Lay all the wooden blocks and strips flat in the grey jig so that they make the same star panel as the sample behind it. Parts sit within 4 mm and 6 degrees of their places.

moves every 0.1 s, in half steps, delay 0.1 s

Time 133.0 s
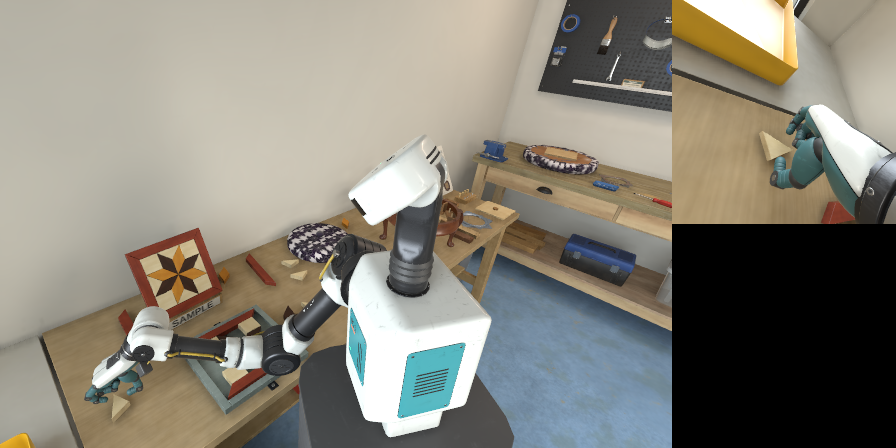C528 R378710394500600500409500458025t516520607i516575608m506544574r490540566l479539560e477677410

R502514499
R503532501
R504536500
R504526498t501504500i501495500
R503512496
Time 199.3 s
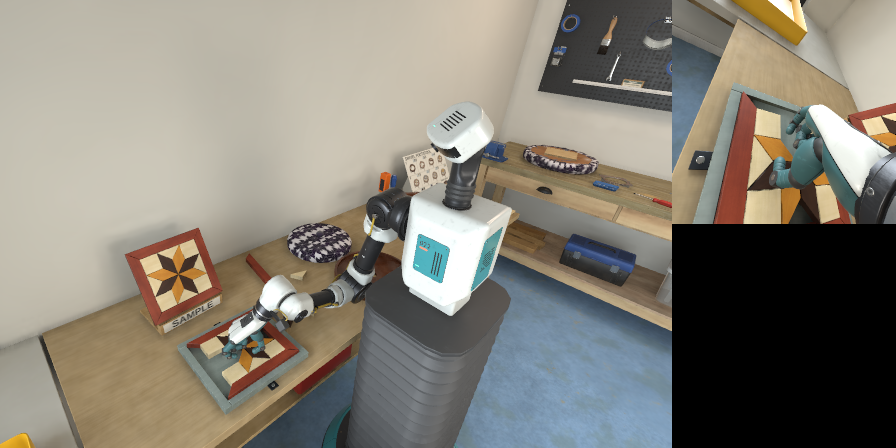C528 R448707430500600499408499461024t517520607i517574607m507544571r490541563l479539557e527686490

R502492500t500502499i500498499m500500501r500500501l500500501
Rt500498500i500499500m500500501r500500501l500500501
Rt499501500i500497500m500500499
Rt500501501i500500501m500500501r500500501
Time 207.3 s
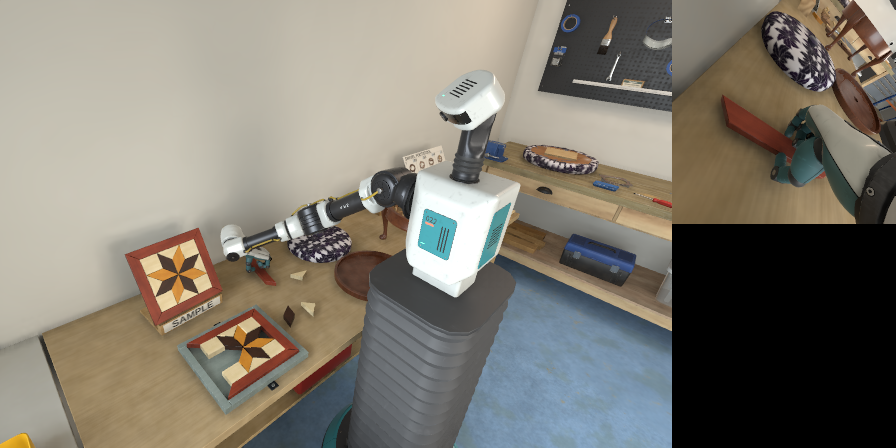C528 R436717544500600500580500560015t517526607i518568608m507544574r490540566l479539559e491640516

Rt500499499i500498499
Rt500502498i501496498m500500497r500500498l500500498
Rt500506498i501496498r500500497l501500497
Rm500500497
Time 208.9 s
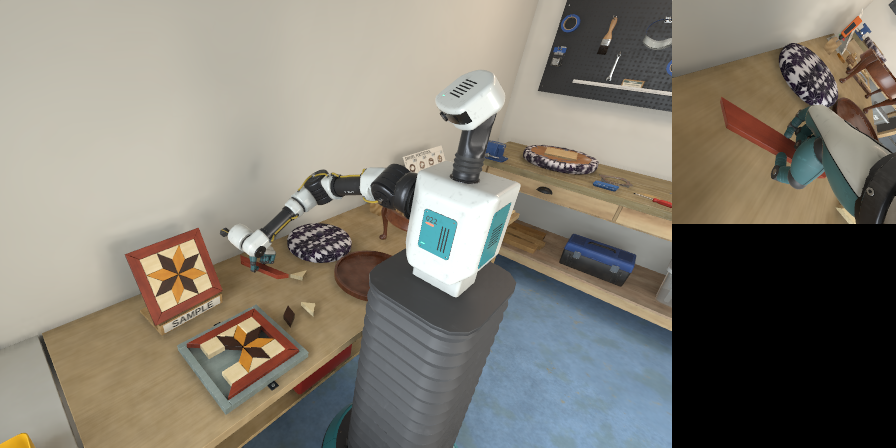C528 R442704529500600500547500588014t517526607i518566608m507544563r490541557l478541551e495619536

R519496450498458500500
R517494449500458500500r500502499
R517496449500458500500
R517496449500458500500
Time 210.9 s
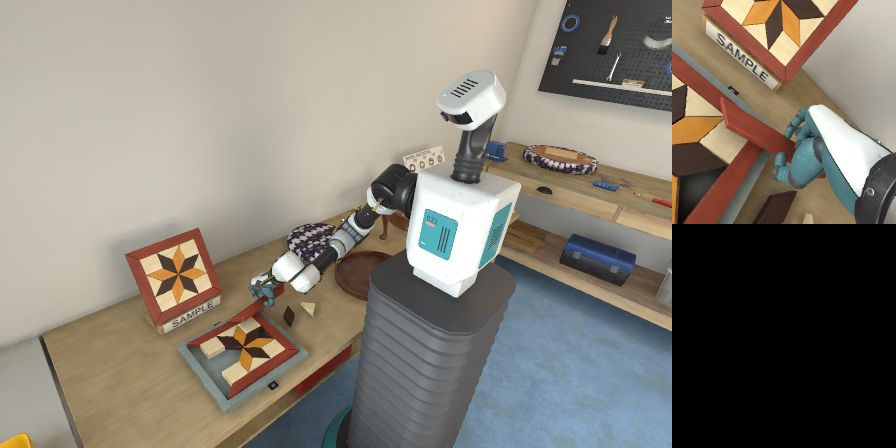C528 R451704481500600500419500558014t517526607i518566608m507545563r490543556l478542550e526654526

R499496448500458500500
R499498448500458500500
R497498445498458500500
R495498445498458502500
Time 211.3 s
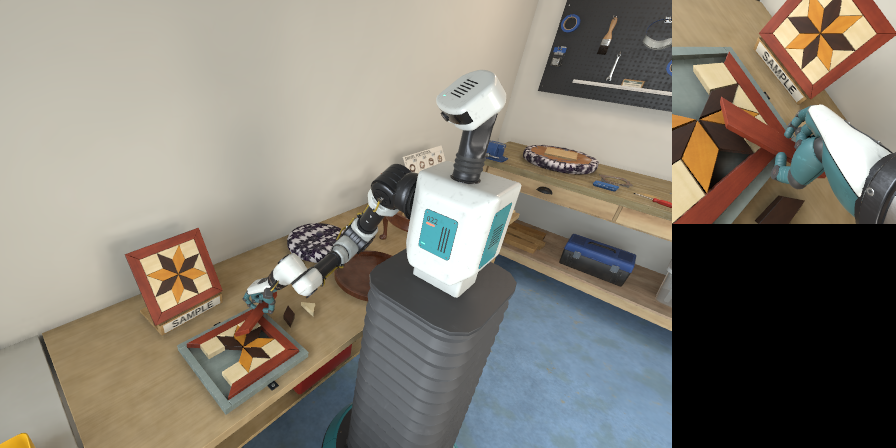C528 R451704471501600501405501532014t517526607i518566608m507545563r490543556l478542550e530658522

R493496445498458502500
R491498445500458500500
R487496445500458500500
R487498443500458500500
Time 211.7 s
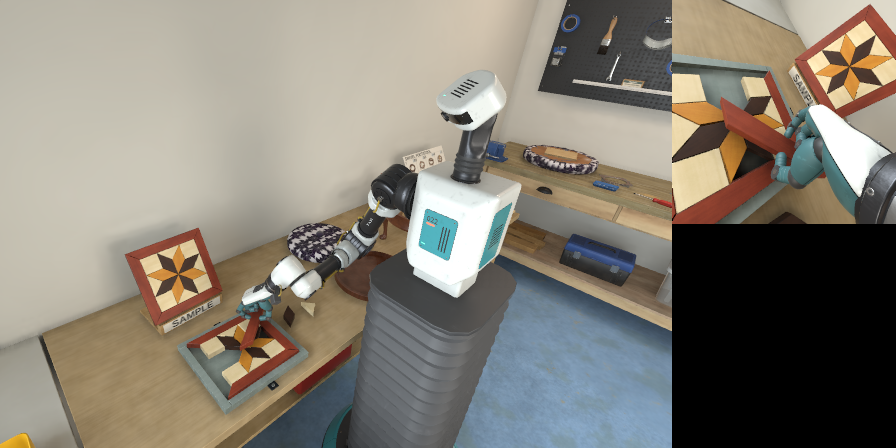C528 R449704461501600500400500504014t517526607i518566608m507545563r490543556l478542550e530661518

R485496442500458500500
R481496442500458500500
R476496439498458500500
R472498437498458500500
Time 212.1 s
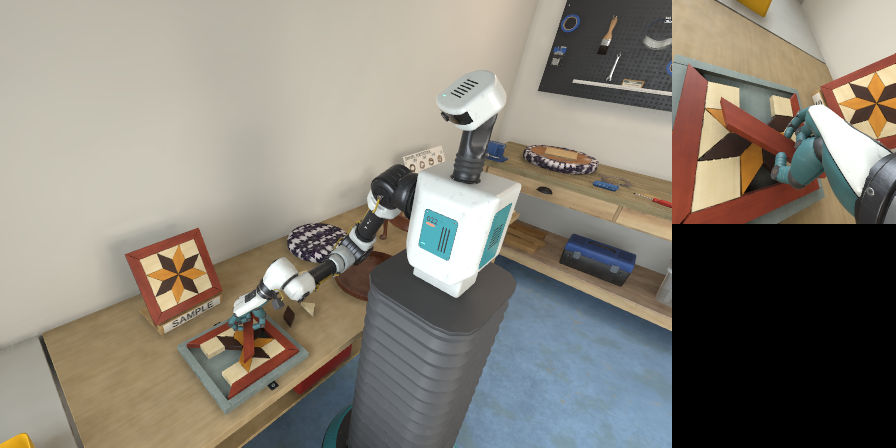C528 R445704449500600501403501475014t517526607i518566608m507545563r490543556l478542550e527663512

R468496435500458502500
R462496432500458502500
R451498425500458500500
R437502420500458500500
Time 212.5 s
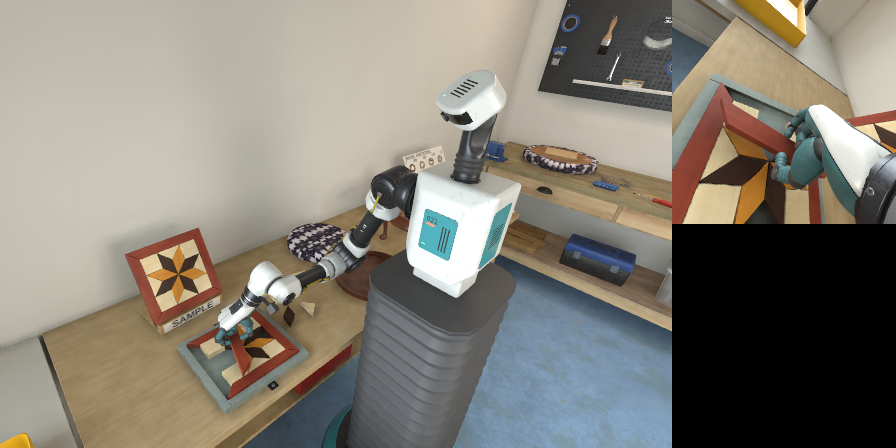C528 R438704437500600501414500448014t517526607i518566608m507545563r490543556l478542550e521665502

R435506425500464500500
R443512440498474502500
R464512460498486502500
R484506482500494502500
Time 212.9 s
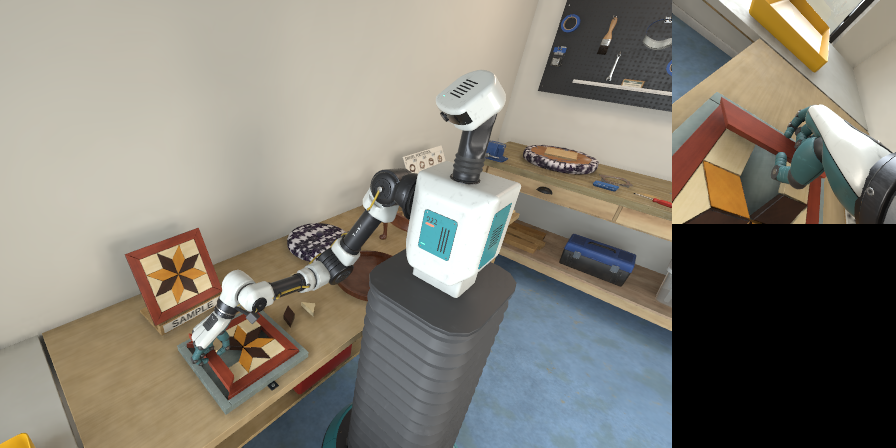C528 R426707423501600500428500431014t517526607i518566608m507545563r490543556l478542550e510665486

hold
hold
hold
hold
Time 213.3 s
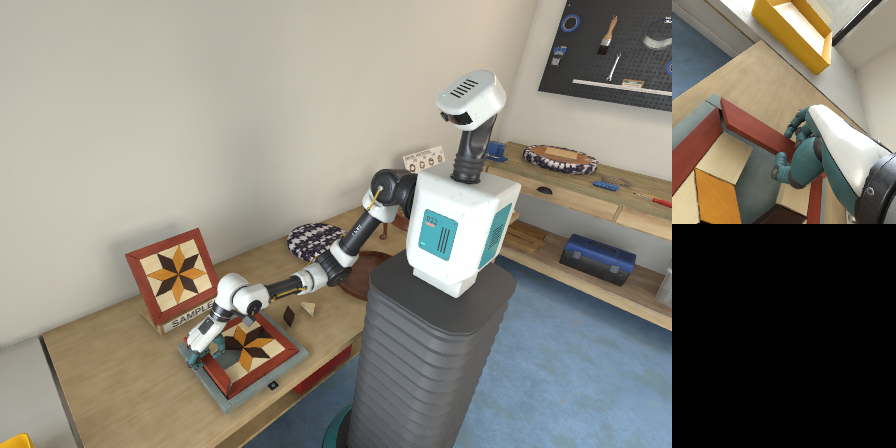C528 R425707422500600500429500430014t517526607i518566608m507545563r490543556l478542550e508664483

hold
R502498500
R502500500
hold
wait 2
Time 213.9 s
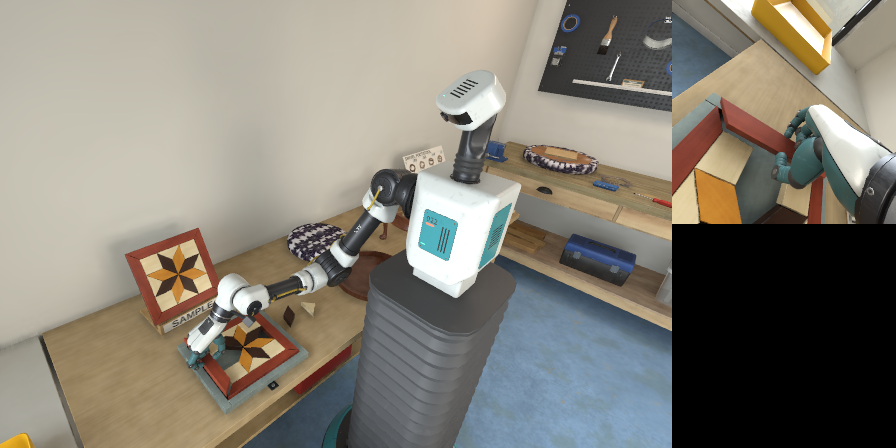C528 R425708422500600500429500430014t517526607i518566608m507545563r490543556l478542550e508664483

R502502502496500496500
R502506504493500493500
R500512504
R502512502
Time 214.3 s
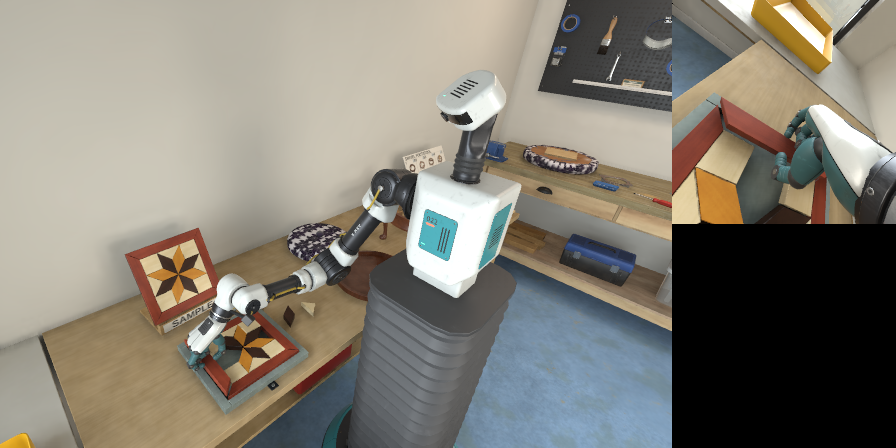C528 R425709422503600497429500430014t517526607i518566608m507545563r490543556l478542550e508664484

R506508503
R508502505
R506500505
R504502502
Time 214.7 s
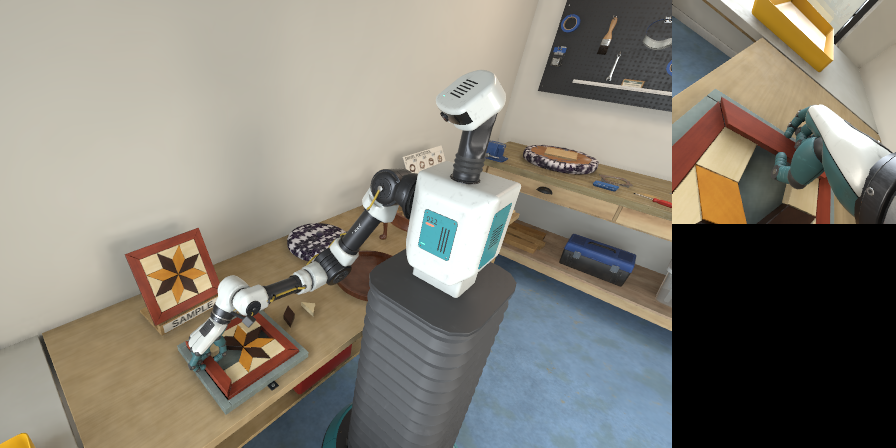C528 R425711423503600497429500430014t517526607i518566608m507545563r490543556l478542550e508664485

R502506500
R502510498
R500510498
R500506498t501505498i501495498
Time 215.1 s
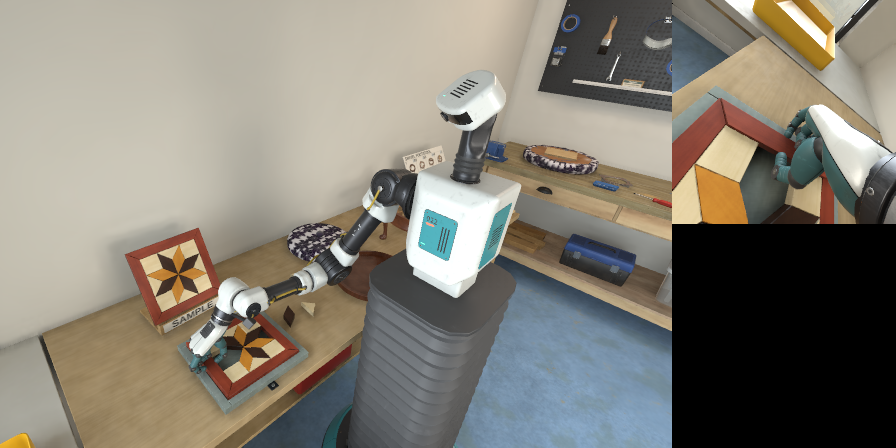C528 R425713423503600497429500430014t517526607i518566608m507545563r490543556l478542550e508664484

R500502500t500502499i500498499
R502502500t500499500i500501500
Rt499497500i499503500
Ri500502500
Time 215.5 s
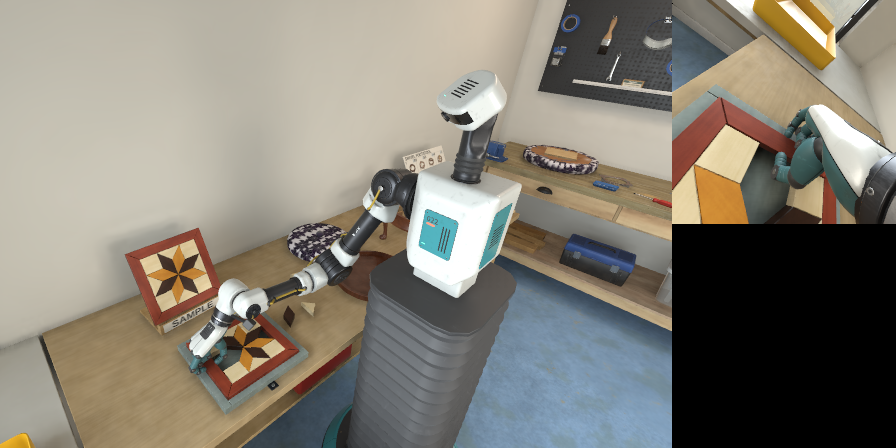C528 R425714423503600497429500430015t517526607i518567608m507545563r490543556l478542550e508664484

hold
Rt500501500i500501500m500500502r500499501l500499501
Rt500501500m500499506r500499502l501497503
Rr500498506l500499504
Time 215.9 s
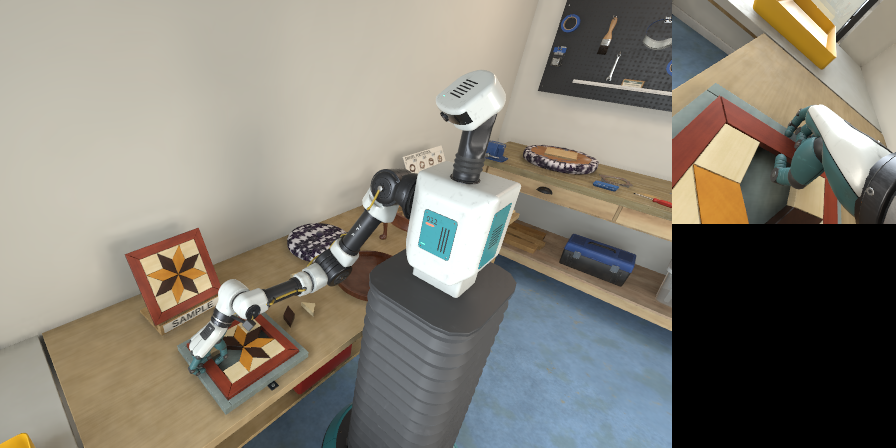C528 R425715423503600497429500430018t517524607i517569608m507545564r490543556l478541551e508664484

R502492500m500500506r500499504l501498504
R502476500m500500506r500498507l501499505
R504458502500502500500t500495500i499505500r500499505l501499504
R513450511504506502500l500500503
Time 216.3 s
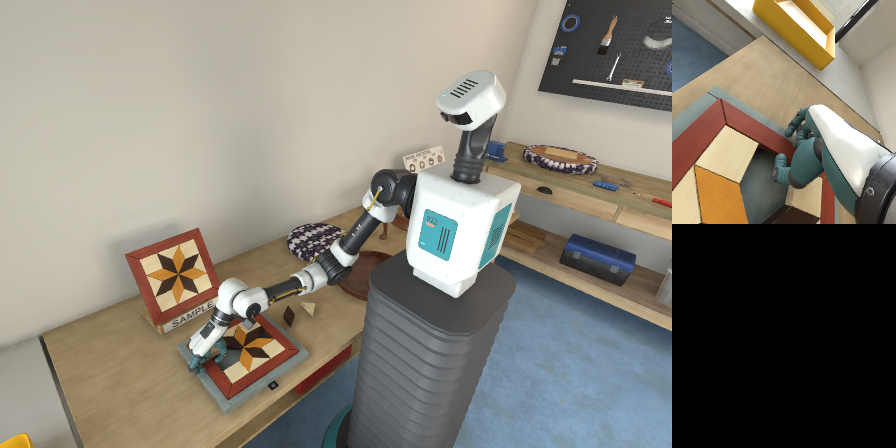C528 R425712423503600497429500430018t517524607i517570608m507544572r490541563l479539557e508664484

R526458527507514507500m500500501r500500502
R546476549506524505500l500500501
R560490568502532502500
R567496581500538500500
